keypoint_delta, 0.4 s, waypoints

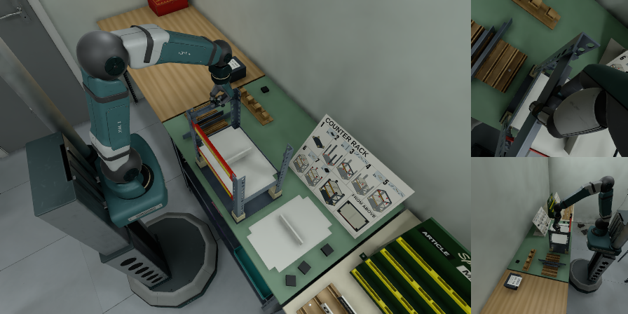R -85 748 708, -56 80 -23, 74 60 30, 0, tips 36 53 117, 21 48 122, 5 40 64. Base. Camera 1908, 0 84 54, 100 0 0

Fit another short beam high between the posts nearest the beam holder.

R497517505500501500500500500t490502500i501501500m500500500 B500500500
